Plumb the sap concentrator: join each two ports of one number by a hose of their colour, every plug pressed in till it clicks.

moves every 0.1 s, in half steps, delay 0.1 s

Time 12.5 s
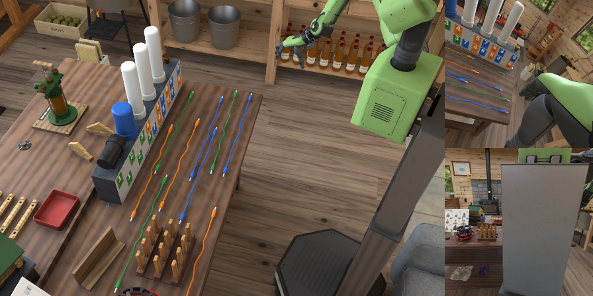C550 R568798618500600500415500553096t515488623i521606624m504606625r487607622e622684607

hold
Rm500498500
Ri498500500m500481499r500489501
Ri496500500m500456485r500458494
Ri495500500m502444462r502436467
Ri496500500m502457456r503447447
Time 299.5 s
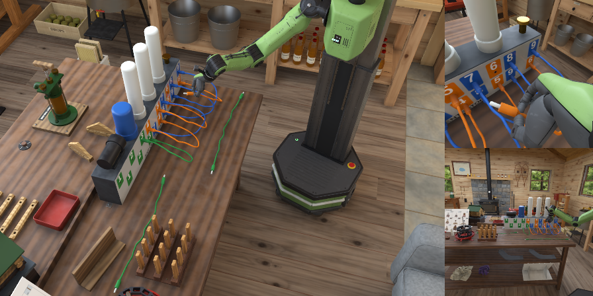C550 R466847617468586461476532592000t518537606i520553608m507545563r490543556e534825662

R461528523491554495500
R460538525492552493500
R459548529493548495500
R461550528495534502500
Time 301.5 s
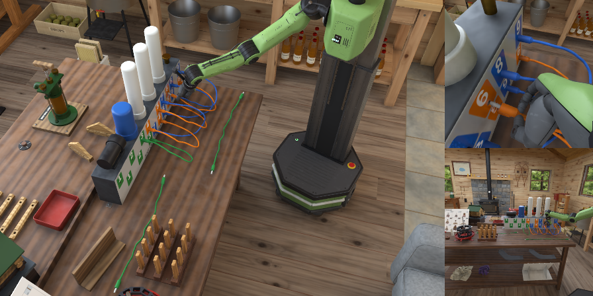C550 R445866630449582473524543587000t517536607i519553608m507545563r490543555e527815656

R497488501t502514492i502487492
R498482499t502516491i502486491
R497480501i503485490
R495476502500500500500t502516490
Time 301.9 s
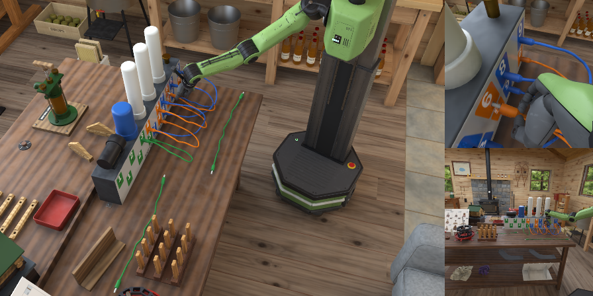C550 R445865630449582473524543587000t517537606i519553608m507545563r490543556e527815657

R494476504
R490482505
R486488508
R489492506
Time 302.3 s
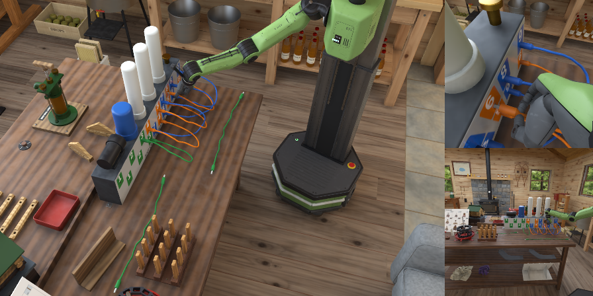C550 R445861630449582474524543587000t517537606i519554608m507545563r490543556e526814657

hold
hold
hold
R489494506
R482494508497500501500
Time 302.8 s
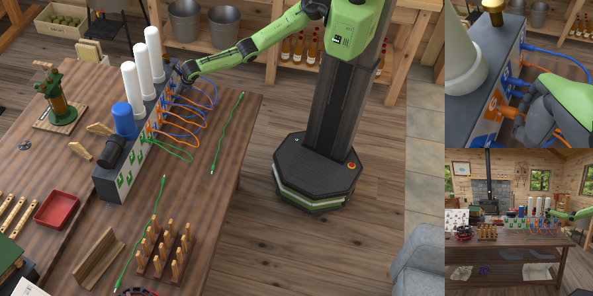C550 R444861631449582474524543587000t517537606i519554608m507545563r490543556e526813657

R478494506497500503500
R477498504
R477500508497500503500
R480500512
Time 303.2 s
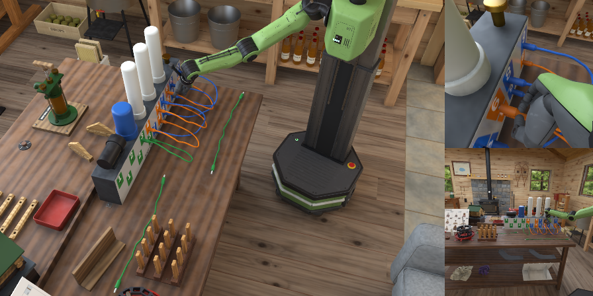C550 R443861631449582473524544587000t517537606i519554608m507545563r490543556e525812656

R483496511
hold
R482496508
hold
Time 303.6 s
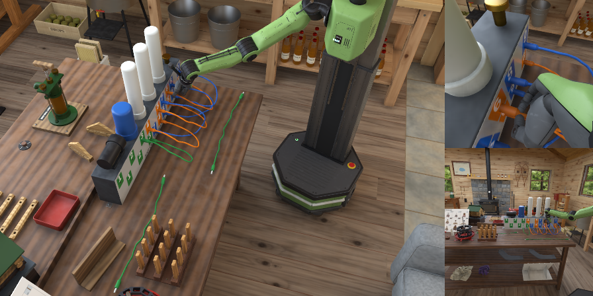C550 R442861631449581472524544586000t517537606i519554608m507545563r490543556e525811656

hold
R491494505500500500500t502514492i503487491m500500501
R501494503502500501500t501506497i501496496m500499505r500499504
R504496500t501496501i500506499m499499508r500500507
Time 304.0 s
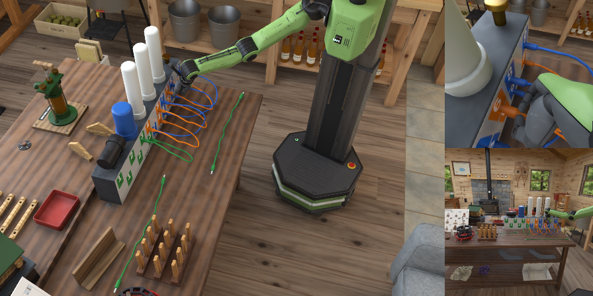C550 R442861631449581473524544586000t517537606i519554608m507545563r490543556e525812656

R509498499t501493500i499510499m499499509r500498509
R511496500t501492501i499510500r500498507
R512494502503500499500t500494500i498510501m500499504
R515484506505500498500t500498500i498509501m500500502
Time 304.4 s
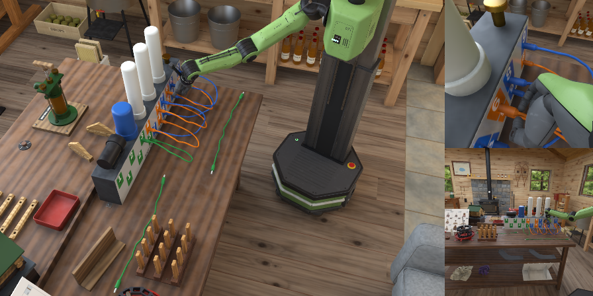C550 R443861630448581473523544587006t518531606i519560607m506544572r490541565e526813657

R519470512506500496500
R524446511507504494500i498507501
R527424508505502491500
R521420495506484496500i500502500
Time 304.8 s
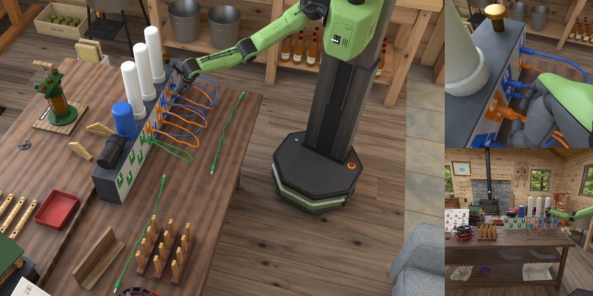C550 R446854631451584476525540588011t518529606i517568608m506544574r490540566e525813658

R513438484508462501500i501497500
R504460480509450504500i501495500
R500472478510450508500
R500482478509450510500
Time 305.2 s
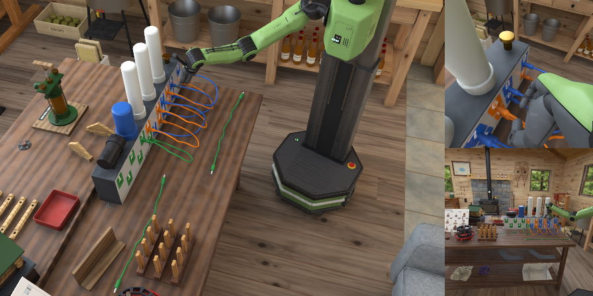C550 R448843629457585470505536593011t518529606i518566608m506544574r490540566e525814660

R502486479511450511500
R502490479513450510500
R502494477516450508500
R502496477516450508500
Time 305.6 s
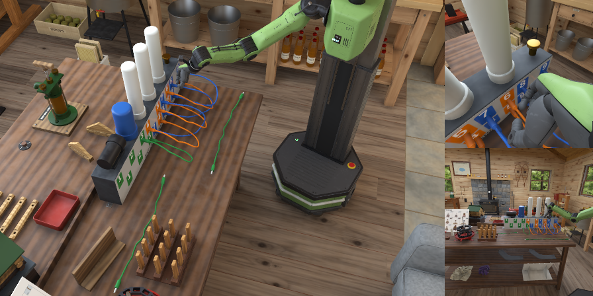C550 R449840624463585462470527591010t518529606i518564608m506544574r490540566e527817665

R504496478518452509500
R509498478518452509500
R511498478520454510500
R511500477520454508500
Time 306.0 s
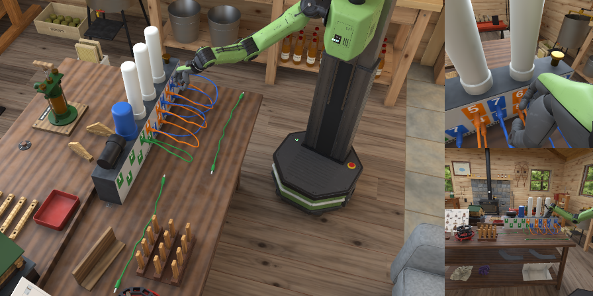C550 R450839620471588462439514578010t518529606i518564608m506544574r490540566e529820668

R511500478520458508500
R508502484513472505500
hold
hold
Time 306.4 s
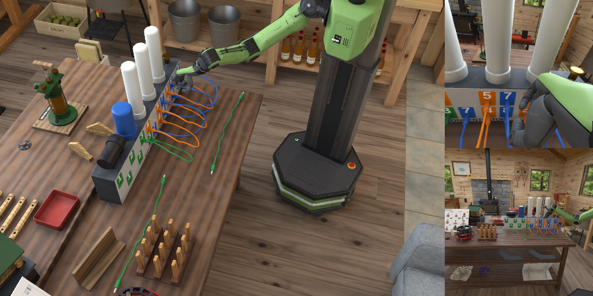C550 R452839616477591466419501558010t518529606i518564608m506544574r490540566e530823670

hold
hold
hold
R501500498
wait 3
B500500503
B500500511
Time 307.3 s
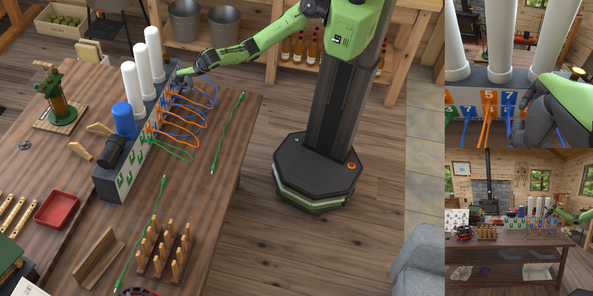C550 R452839616477591466419501558010t518529606i518564608m506544574r490540566e530823670

B500500523
B500500536
R502500496 B500500548
B500500558
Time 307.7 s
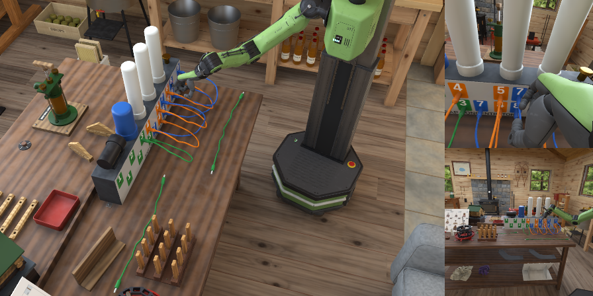C550 R456839602480591464415501552010t518529606i518564608m506544574r490540566e531823659

B500500566
R501498498500500500500 B500500573
B500500578
R504500498 B500500581
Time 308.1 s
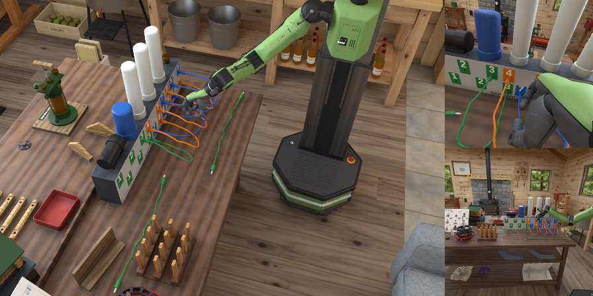C550 R470839573486591461407501537010t518529606i518564608m506544574r490540566e533823643

R503500500 B500500582
B500500582
B500500579
B500500574
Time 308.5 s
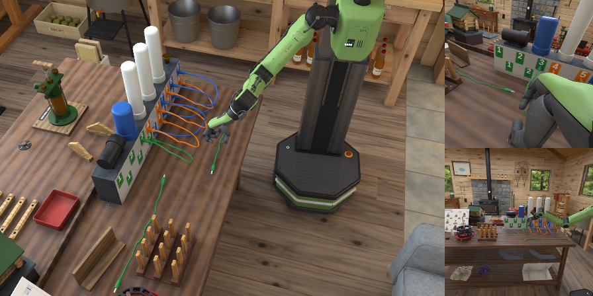C550 R500839531496591459401501512010t518529606i518564608m506544574r490540566e544823613

B500500567
B500500559
B500500550
R498500501 B500500539
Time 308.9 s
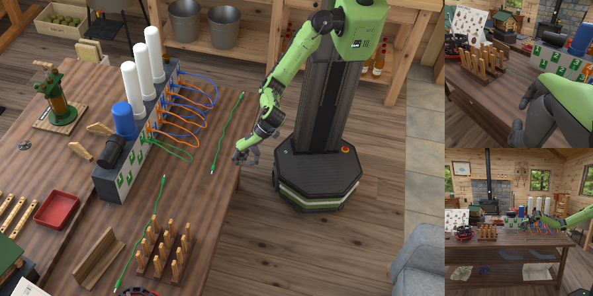C550 R528839507504591459400501493010t518529606i518564608m506544574r490540566e555823597

B500500526
R498500501 B500500513
R496500502 B503500501
R498500501500500500500 B510500490
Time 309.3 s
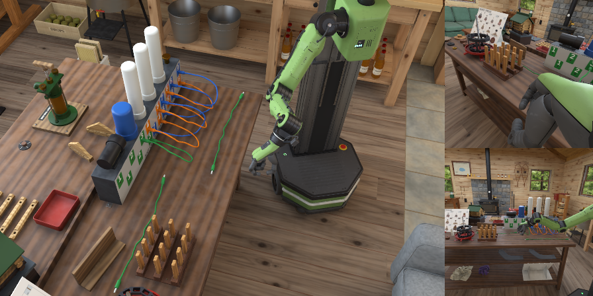C550 R538839500506591459401501487010t518529606i518564608m506544574r490540566e558823593

B519500480
B529499470
R500502496 B539499460
R497502499 B548498452
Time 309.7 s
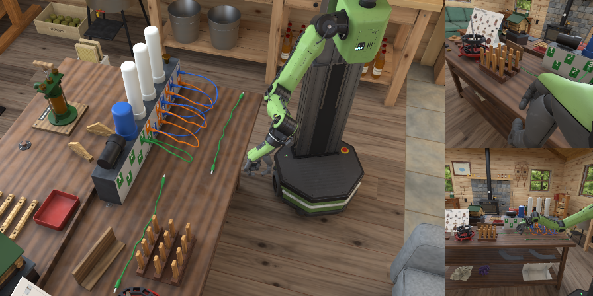C550 R531839499504591459400501491010t518529606i518564608m506544574r490540566e556823590

B555497446
B561497439
B567496435
B571496430
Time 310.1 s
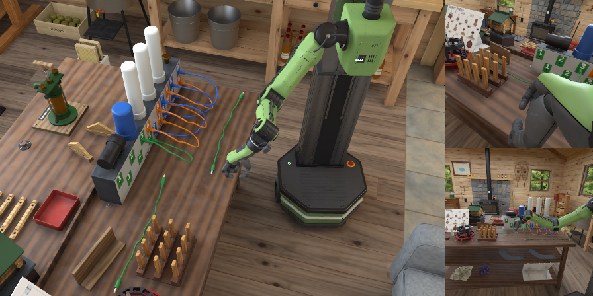C550 R509839496498591459400501507010t518529606i518564608m506544574r490540566e547823583

R497502500 B573495428
R499500501500500500500 B573495428
B572495428
B571495431
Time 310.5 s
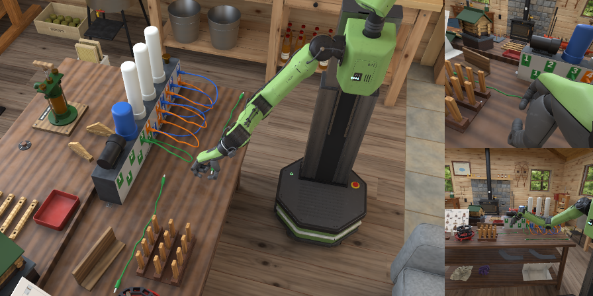C550 R479839497490591461404501527010t518529606i518564608m506544574r490540566e534823574

R499500502 B567495434
B563496439
R499500502 B556497446
B549497453
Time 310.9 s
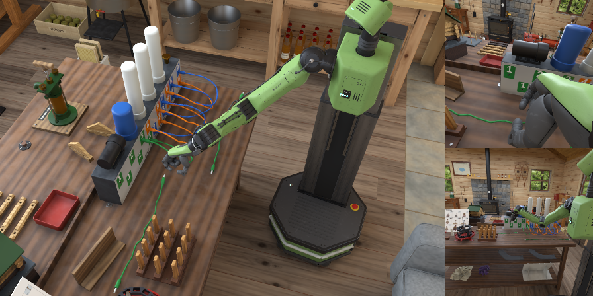C550 R451840504482591463411501545010t518529606i518564608m506544574r490540566e520823569

R502498501 B541498459
B532498469
R504498502 B522499480
R504498502 B512499489
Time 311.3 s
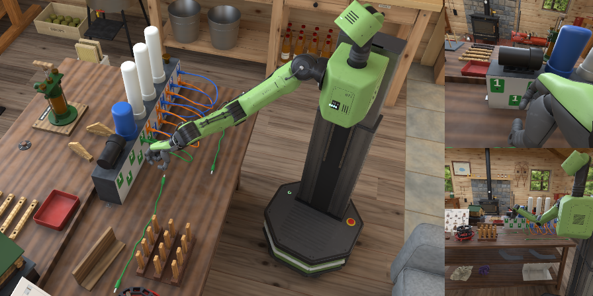C550 R434840510478591466417501556010t518529606i518564608m506544574r490540566e511823567

R504496500
hold
R502498501500500500500
hold
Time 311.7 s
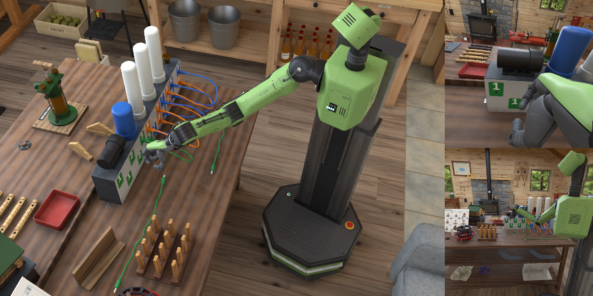C550 R432839511477591466418501557010t518529606i518564608m506544574r490540566e509823566

hold
hold
hold
hold
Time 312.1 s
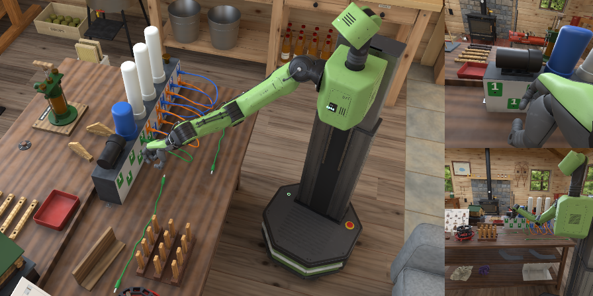C550 R432839511477591466418501557010t518529606i518564608m506544574r490540566e509823566

hold
hold
R497526492506486502500 B500500500
R494556483511472504500
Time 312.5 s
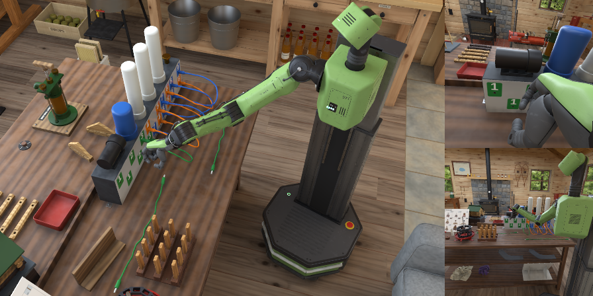C550 R432839511477591466418501557010t518529606i518564608m506544574r490540566e509823566

R497580480517460505500
R499586482519458506500
R504590489517462505500
R509586493514468503500
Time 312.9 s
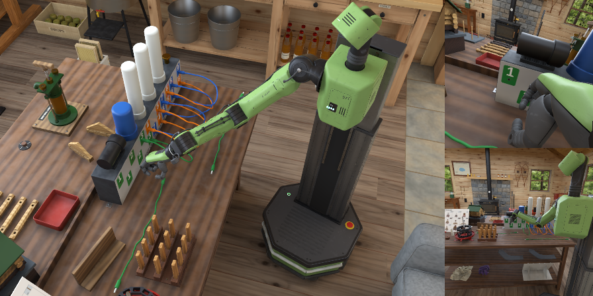C550 R431856508483594472406492532010t518529606i518564608m506544574r490540566e513827567

R508576497510478502500
R506562496505488498500
R503548497502496494500
R503536499500500494500
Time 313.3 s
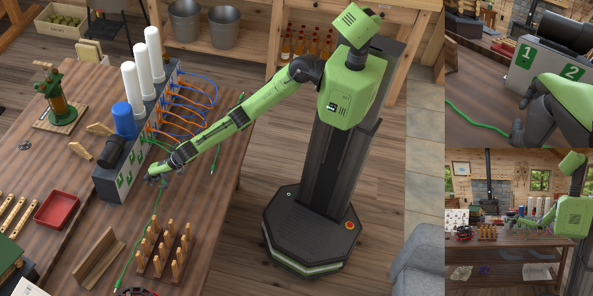C550 R433871507487596476402491518010t518529606i518564608m506544574r490540566e517831568

R500520500
hold
hold
hold
hold
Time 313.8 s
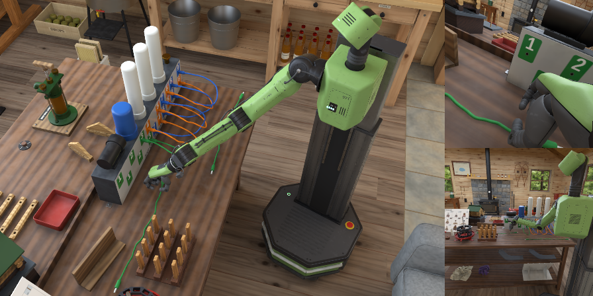C550 R433874507489596476402493519010t518529606i518564608m506544574r490540566e517831566

hold
R501500503500500500500
hold
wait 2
R501524498499502497500
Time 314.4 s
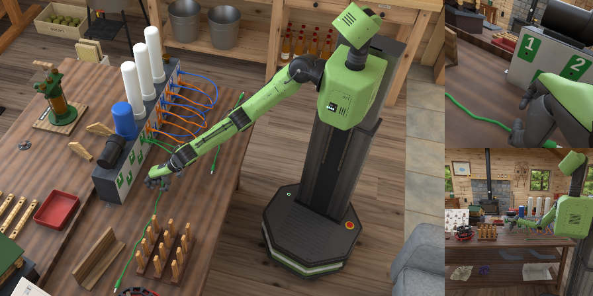C550 R433875508489596476402493519010t518529606i518564608m506544574r490540566e517831566

R503550499499502493500
R503558499499502493500
R502546501499502493500
R502536501498502495500
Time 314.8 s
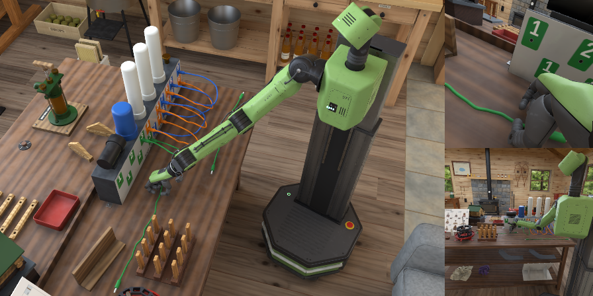C550 R433883507492597475402497520010t518529606i518564608m506544574r490540566e518831564

R502526501499502497500
R500514500499502497500
hold
Rt500501500i500497499r500500499
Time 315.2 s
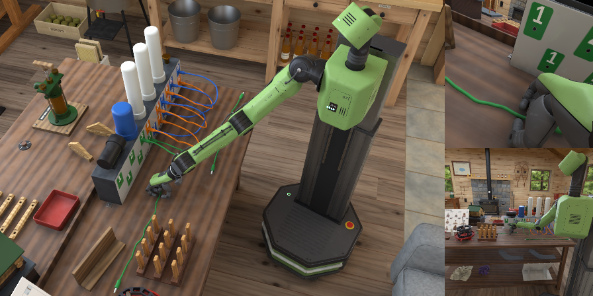C550 R434888507494596474402500521010t518529606i518564608m506544574r490540566e518831561

Rt500504498i501494497m500500497r500500497
Rt500508497i501491496
Rt501510496i502490495m500500497r500500497
Rt501509497i501492497m500500497r500500497
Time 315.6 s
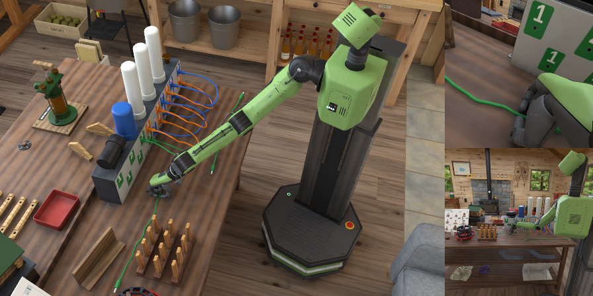C550 R434888507494597474402500522001t518534604i519558605m506544571r490540564e518831561

Rt501506498i501494498m500500497r500500497
Rt500504500i500496500m500500497r500500497
Rt500502501i500498501m500500497r500501497
R502498501m500500497
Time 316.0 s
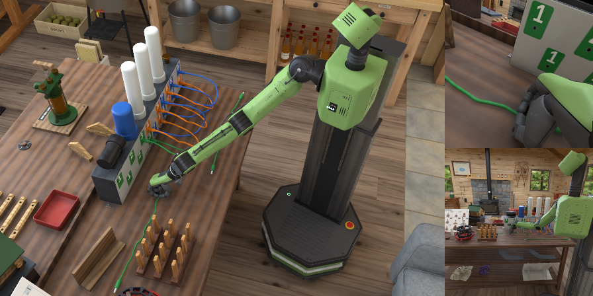C550 R434888507494597474402500522000t518538604i519554605m506544568r490540560e518831561

R515480500502500501500t500503499i500496499m500500497r500501497
R533456498t500503499i500497499m500500497
R552430506506500502500i500496499r500501498
R566420523509500504500t501505498i501495498m500501498
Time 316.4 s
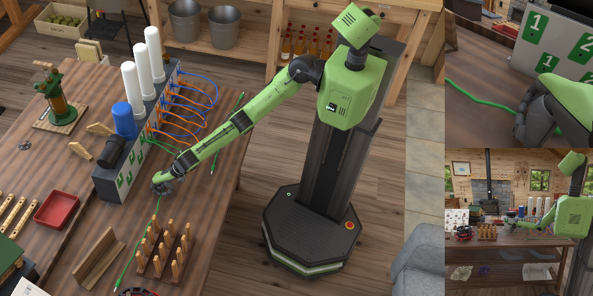C550 R438882507494597476402499522000t518538605i519554606m506544564r490541557e519833565

R578432547514498503500t501506497i501494497r500502499
R584454570517498505500t501508496i502493496
R582478589520500504500t501509496i502492496
R580492601520500504500t501510495i502491495
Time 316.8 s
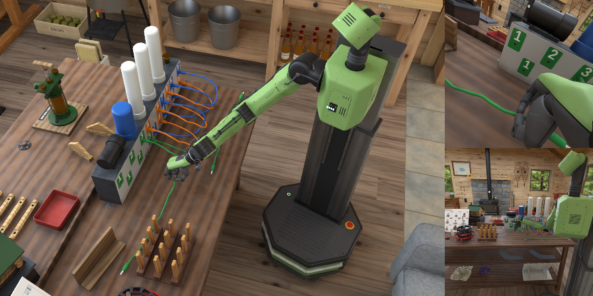C550 R455869522490599487402492521000t519538606i521553607m506545563r490543556e524836586

R574502605521498506500t500511494i500490494
R570504610520498508500i499490494
R565506612519498507500t500512493
R563510612519498506500
